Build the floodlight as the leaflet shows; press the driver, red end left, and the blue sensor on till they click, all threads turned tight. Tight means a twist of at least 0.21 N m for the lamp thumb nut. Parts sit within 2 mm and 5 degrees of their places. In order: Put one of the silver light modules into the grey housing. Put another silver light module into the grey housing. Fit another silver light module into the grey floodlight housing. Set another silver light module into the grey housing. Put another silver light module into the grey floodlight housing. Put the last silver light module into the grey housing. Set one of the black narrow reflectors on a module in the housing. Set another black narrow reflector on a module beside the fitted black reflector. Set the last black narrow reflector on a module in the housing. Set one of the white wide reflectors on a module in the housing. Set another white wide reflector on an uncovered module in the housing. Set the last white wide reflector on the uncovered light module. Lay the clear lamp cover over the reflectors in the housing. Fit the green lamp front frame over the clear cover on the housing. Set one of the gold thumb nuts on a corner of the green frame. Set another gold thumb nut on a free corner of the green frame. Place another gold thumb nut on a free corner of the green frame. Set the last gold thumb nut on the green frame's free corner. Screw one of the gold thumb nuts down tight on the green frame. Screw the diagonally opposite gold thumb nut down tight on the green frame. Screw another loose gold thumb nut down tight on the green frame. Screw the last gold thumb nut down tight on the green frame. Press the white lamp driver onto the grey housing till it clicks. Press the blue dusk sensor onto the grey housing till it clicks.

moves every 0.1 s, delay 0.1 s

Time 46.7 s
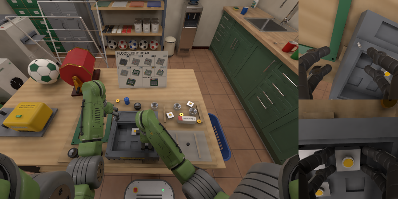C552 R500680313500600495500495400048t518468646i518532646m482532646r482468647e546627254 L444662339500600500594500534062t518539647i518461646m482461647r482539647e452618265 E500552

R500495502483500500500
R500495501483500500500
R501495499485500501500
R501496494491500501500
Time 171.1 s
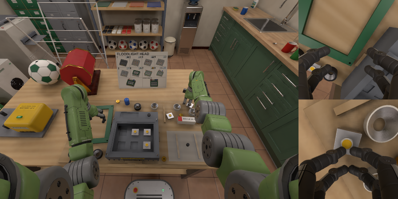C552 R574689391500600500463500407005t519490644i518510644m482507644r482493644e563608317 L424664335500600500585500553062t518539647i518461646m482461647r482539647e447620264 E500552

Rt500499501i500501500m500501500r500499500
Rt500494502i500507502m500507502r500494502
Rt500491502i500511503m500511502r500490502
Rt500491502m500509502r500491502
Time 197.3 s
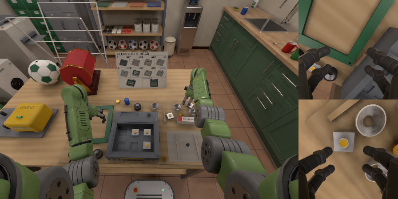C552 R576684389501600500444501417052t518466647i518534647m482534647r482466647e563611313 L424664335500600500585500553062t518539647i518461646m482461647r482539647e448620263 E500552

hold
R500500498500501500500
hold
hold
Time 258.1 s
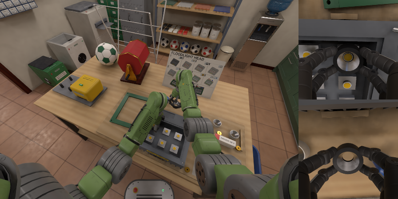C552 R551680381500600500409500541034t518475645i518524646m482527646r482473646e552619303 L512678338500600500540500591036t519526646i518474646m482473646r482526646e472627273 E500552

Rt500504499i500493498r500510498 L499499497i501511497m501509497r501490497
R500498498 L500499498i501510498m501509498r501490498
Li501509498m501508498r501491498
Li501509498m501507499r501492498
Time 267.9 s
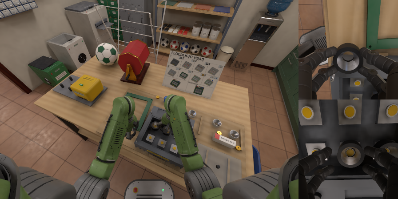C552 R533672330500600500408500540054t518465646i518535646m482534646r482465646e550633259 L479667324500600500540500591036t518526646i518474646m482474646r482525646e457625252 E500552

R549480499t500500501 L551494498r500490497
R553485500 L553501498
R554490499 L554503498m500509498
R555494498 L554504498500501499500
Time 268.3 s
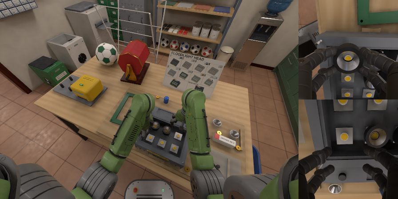C552 R551664330499600500408499540054t518465647i518535647m482535647r482466646e553627257 L499664323499600500540500591036t519526646i518474646m482474646r482526646e463623260 E500552

R555497498 L553504498
R555501499 L553504498
R555505499 L553504498
R555509499 L553504498
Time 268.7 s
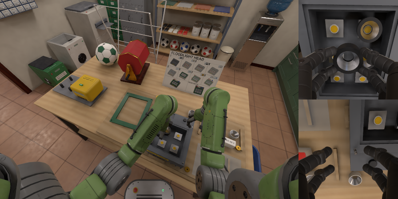C552 R571663330499600500408499540054t518465647i518535647m482535647r482466646e556624259 L519665323499600500541501591036t519526646i518474646m482474646r482526646e474624267 E500552

R554512498 L551505498
R552515499 L542510498
R552516499 L531514498
R552516499 L517515499
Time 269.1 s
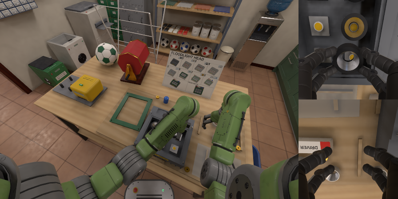C552 R597668330499600500408499540054t518465647i518535647m482535647r482466646e562626264 L543668322499600500541501591036t519526646i518474646m482474646r482526646e486623273 E500552

R552516498 L506512499
R552516498 L500507499
R551515499 L498503499
R550515499
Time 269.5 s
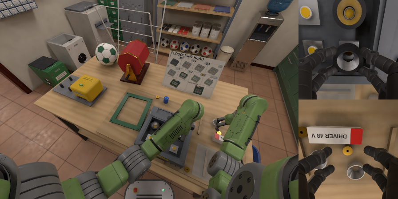C552 R616674330499600499408499540054t518465647i518535647m482535647r482466646e572627270 L547673322499600500541501591036t519526646i518474646m482474646r482526646e489625273 E500552

R546514499
R535510499
R522506500
R509502500
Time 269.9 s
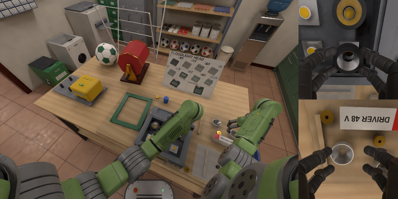C552 R637681329499600499408499540054t518465647i518535647m482535647r482466646e583625275 L547674322500600500541500591036t519526646i518474646m482474646r482526646e488625273 E500552

hold
hold
hold
hold
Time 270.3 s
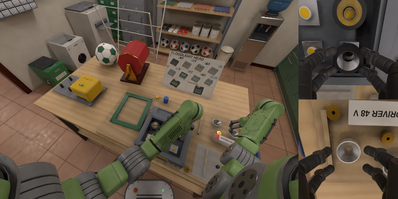C552 R640682330500600500408500540054t518465647i518535647m482535647r482466646e585625276 L547674322500600500541500591036t519526646i518474646m482474646r482526646e488625273 E500552

hold
hold
hold
hold
R498503499 L498500500
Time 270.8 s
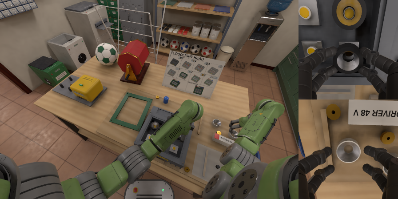C552 R640682330500600500408500540054t518465647i518535647m482535647r482466646e585625276 L547674322500600500541500591036t519526646i518474646m482474646r482526646e488625273 E500552

R498508499 L497502501
R499513499 L497505501
R499515499 L498507500
R499515499 L499507499
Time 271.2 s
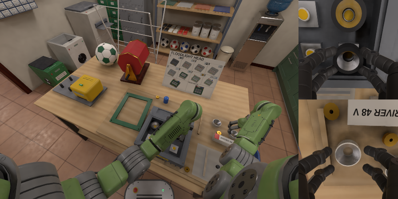C552 R640686330500600500408500540054t518465647i518535647m482535647r482466646e585626276 L547676323500600500541500591036t519526646i518474646m482474646r482526646e488626274 E500552

R499512499 L499505498
R499506499 L499503498
L499501499
hold
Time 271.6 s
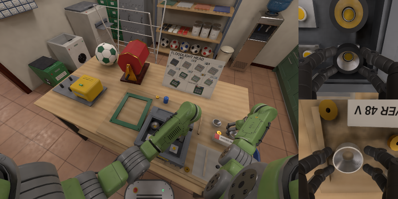C552 R640691330500600500408500540054t518465647i518535647m482535647r482466646e584628276 L547678322500600500541500591036t519526646i518474646m482474646r482525646e488627273 E500552

Rt500503499i500497499m500497499r500502500
Rt500506499i500494499m500495499r500505500
Rt500505500m500495500
Rt500504500i500495500m500495500r500505500
Rt500504500i500496500m500496500r500505500
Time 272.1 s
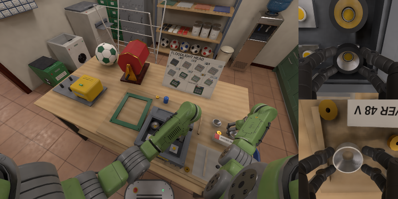C552 R640691330500600500408500540046t518469646i518531646m482531646r482469646e584628276 L547678323500600500541500591036t519526646i518474646m482474646r482525646e488627273 E500552

Rt500506499i500492499m500492499r500508499
Rt500515495i500478493m500479493r500521493
Rt500523491i500466486m500467486r500532486
Rt500518494i500472489m500474490r500527490
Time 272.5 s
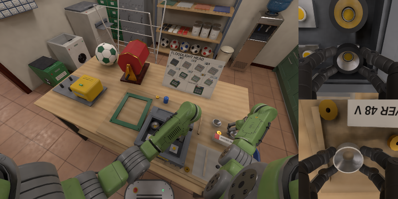C552 R640691330500600500408500540037t519474646i518527646m482526646r482474646e584628276 L547678323500600500541500591036t519526646i518474646m482474646r482525646e488627273 E500552

Rt499510497i500483495m500485496r500517495
Rt499506499i500488497m500490498r500513497
Rt499505499i500489497m500491498r500511497
Rt499505499i500490498m500492498r500510498
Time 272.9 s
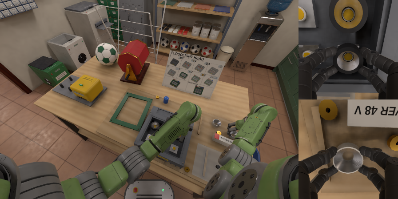C552 R640691330500600500408500540036t519475646i518526646m482525646r482474646e584628276 L547678323500600500541500591036t519526646i518474646m482474646r482525646e488627273 E500552

Rt499504499i500491498m500493498r500509498
R499497499i500492498m500495499r500508498
R499488499t500503499
R499478499m500496499
R499472499
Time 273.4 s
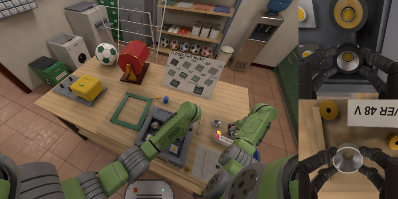C552 R640689330500600500408500540036t519474646i518526646m482525646r482473646e584628276 L547678323500600500541500591036t519526646i518474646m482474646r482525646e488627273 E500552

R499474498
R499483499t499505499i500490497m500493498r500511497
Rt499505499r500510497e500484500
Ri500491498e500486500 Le501501501
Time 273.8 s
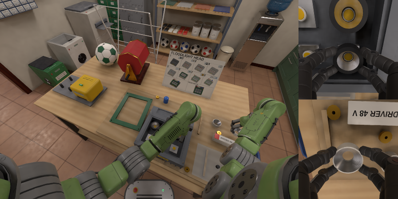C552 R640680330500600500408500540037t519474646i518526646m482526646r482473646e585625276 L547678323500600500541500591036t519526646i518474646m482474646r482525646e488627273 E500552

L499499499
hold
hold
hold
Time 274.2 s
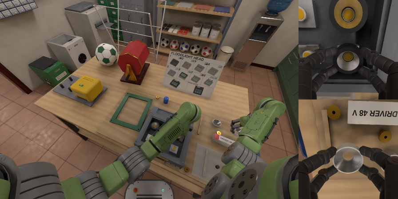C552 R640680330500600500408500540037t519474646i518526646m482526646r482473646e585622276 L547678323500600500541500591036t519526646i518474646m482474646r482525646e488628273 E500552

hold
R499498498
L498499499
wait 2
R498499499
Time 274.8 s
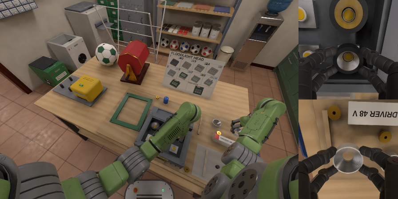C552 R640680330500600500408500540037t519474646i518526646m482526646r482473646e584622276 L546678323500600500541500591036t519526646i518474646m482474646r482526646e488628273 E500552

Li500512497m500510498r500490498
Lt500496499i500506499m500505499r500495499
Lt500499500i500500501m500501500r500499500
Lt500501500i500499500m500499500r500501500
Lt500502500i500499500m500498500r500502500
Lt500502500i500498499m500498500r500502500
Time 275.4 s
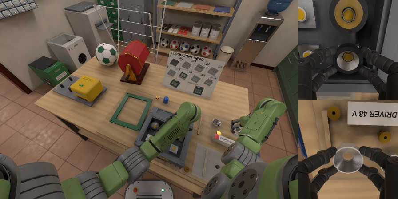C552 R640680330500600500408500540037t519474646i518526646m482526646r482473646e584622276 L546678323500600500541500591039t519527646i518472647m482473646r482527646e488628273 E500552

Lt500503500i500497500m500497500r500502500
Lt500502500i500498500m500498500r500502500
Ri501490497m501493498r501509498 Lm500499500
R495497498 Li500499500r500502500
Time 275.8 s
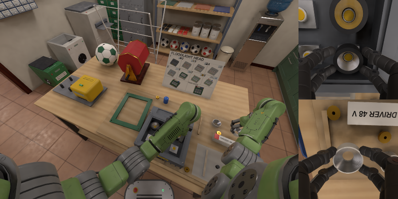C552 R640680330500600500408500540037t519474646i518526646m482526646r482473646e584622276 L546678323500600500541500591044t519530646i518470647m482470646r482529646e488628273 E500552

R488495497 Lt500501500m500499500
R476492496i501490498m501493499r501510498 Lt500505500i500495500m500495500r500505500
R463488494 L498497498
R453486492t499506498i501489497m501492498r501511497 L498496499r500505500
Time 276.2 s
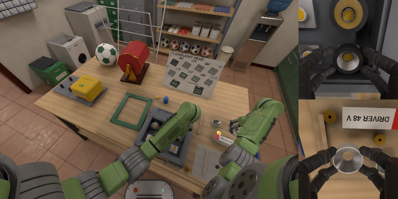C552 R637679329500600500408500540037t519474646i518526646m482526646r482473646e581623274 L546678323500600500541500591046t519531646i518469647m482469646r482531646e488628273 E500552

R447484492t499507498i501487496m501490497r501512496 L499496499
R445484492t499508498i501486496m501488497r501514496 L499493499
R445484492i501486496m501488497r501514496 L498488499
R446484493i501486496m501488497r501514496 L490483501
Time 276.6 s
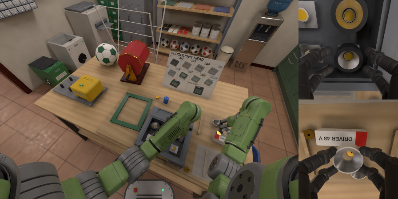C552 R618673326501600500408501540036t519474646i518526646m482526646r482474646e568625265 L546677323500600500541500591054t519535646i518465647m482465646r482535646e488627273 E500552

R446484494i501486496m501488497r501514496 L479481502
R445484497i501486496m501488497r501514496 L466483505
R445483503i501486496m501488497r501513496 L453489507
R445484508i501486496m501488497r501513497 L446494508
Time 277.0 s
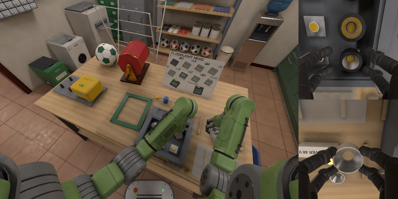C552 R593666324501600500409501540036t519474646i518526646m482525646r482474646e558624257 L539670324500600500541500591054t519535646i518465647m482465646r482536646e483626272 E500552

R445487512i501486496m501489497r501513497 L443497509
R446492512i501486496m501489497r501513497 L443498509
R446496510i501486496m501489497r501513496 L444498509
R447500501i501486496m501489497r501513496 L444497509
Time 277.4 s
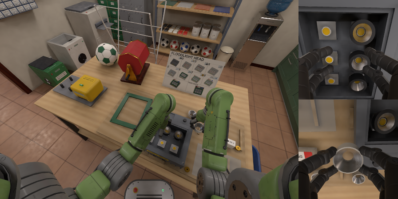C552 R571661328501600500408501540036t519474646i518526646m482525646r482474646e555622257 L516668328501600500541499591054t519535646i518465647m482465646r482536646e472627268 E500552

R450504489i501487496m501489497r501513496 L443497508
R454509477i501486496m501489497r501513496 L443497508
R457511468i501486496m501489497r501513496 L443497508
R457513468500501501500i501486496m501489497r501513496 L443497509e486490495
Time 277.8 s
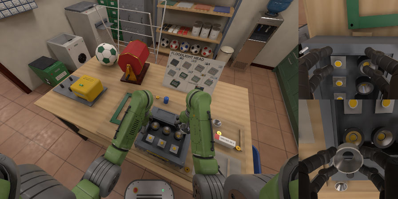C552 R550662325501600500408501540036t519474646i518526646m482526646r482474646e552625252 L493666331501600500541500591054t519535646i518465647m482465646r482536646e463626263 E500552

R455515474i501486496m501489497r501513497 L444498509
R454517483i501486496m501489497r501513497 L444498509
R457518490i501486496m501489497r501513496 L444498509
R465517494i501487496m501489497r501513496 L445497509
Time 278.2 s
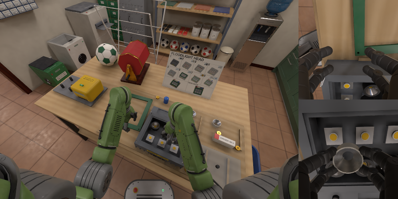C552 R532669315501600500409501541036t519474646i518526646m482525646r482474646e553632245 L470666336501600500541500591054t519535646i518465647m482465646r482536646e457623263 E500552

R478514496i501487496m501489497r501513496 L447497509
R489508497i501487496m501489497r501513496 L456497506
Rt499506499i501489497m502491498r501511497 L469498503
Rt499504499i502491498m502494499r502508498 L483498502500500501500
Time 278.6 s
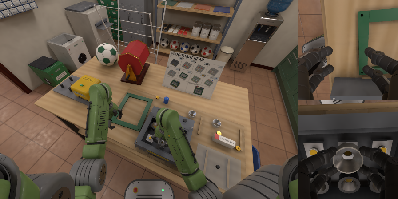C552 R522675312501600500409501541036t519474646i518526646m482526646r482474646e553636246 L449665339501600500541500591054t519535646i518465647m482465646r482536646e453621264 E500552

Ri502491498m502494499r502508498 L494499500
Ri502491498m502494499r502508498
R500500500i502491497m502494498r502509498
Ri502491497m502493498r502509498
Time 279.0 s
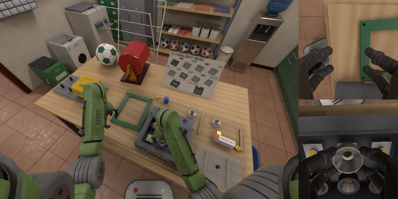C552 R522675312500600500409500541037t519474646i518526646m482526646r482473646e552637246 L444665339500600499541500591054t519535646i518465647m482465646r482536646e452621265 E500552

Ri502491497m502493498r502509498
Rt499505499i502490498m502493499r502510498
R501500499i502490497m502492498r502510497 L501499499
Rt499506498i502490497m502492498r502511497
Ri502490497m502492498r502510497
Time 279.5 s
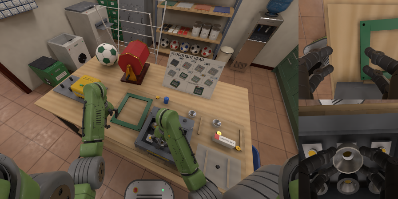C552 R522675312500600500409500541037t518473646i518526646m482526646r482473646e552637246 L444665339500600499541500591054t519535646i518465647m482465646r482536646e452621265 E500552

Ri502490497m502492498r502510497
Ri502490497m502492498r502510497
R501500499i502489497m502491498r502511497
R502501499i502488497m502491498r502511497 L501500499
R502503498i502488497m502491498r502512497
R502505498i502488497m502491498r502512497
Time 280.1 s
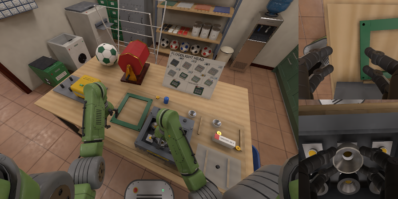C552 R522675312500600500409500541037t518474646i518526646m482526646r482473646e552637246 L444665339500600499541500591054t519535646i518465647m482465646r482536646e452621265 E500552

R501507499i502488497m502491498r502512497e501500497
R500507499i502488497m502491498r502511497e501500498 L500499499
R500506499i502488497m502491498r502511497e501502498
Ri502488497m502491498r502512497e500502499
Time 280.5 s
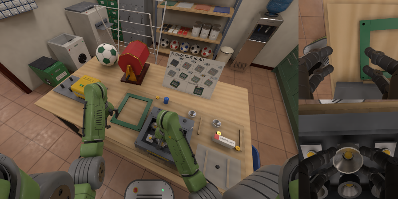C552 R522679312500600500409500541037t518474646i518526646m482526646r482473646e553638245 L444665340500600500541500591054t519535646i518465647m482465646r482536646e452621265 E500552

Ri502488497m502491498r502512497
Ri502488497m502491498r502512497
Ri502488497m502491498r502512497
Rt500505499i501491498m501493498r501509498
Rt500502500i500497500m500498500r500503500
Rt500499500i500501500m500501500r500499500
Rt500499500i500501500m500501500r500499500
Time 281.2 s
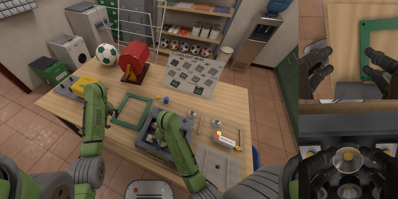C552 R522679312500600500409500541037t519473646i518527646m482526646r482473646e553638245 L444665340500600499541500591054t519535646i518465647m482465646r482536646e452621265 E500552

Rt500498500i500502500m500502500r500498500
Rt500498500i500502500m500502500r500498500
Rt499494500i500506500m500507500r500494500
Rt499493500i500506500m500508500r500494500
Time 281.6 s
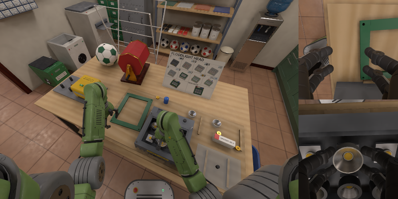C552 R522679312500600500409500541043t519470646i518530646m482529646r482470646e553638245 L444665340500600499541500591054t519535646i518465647m482465646r482536646e452621265 E500552

Rt500496500m500505500
hold
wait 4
R501497499
R502492499500499500500
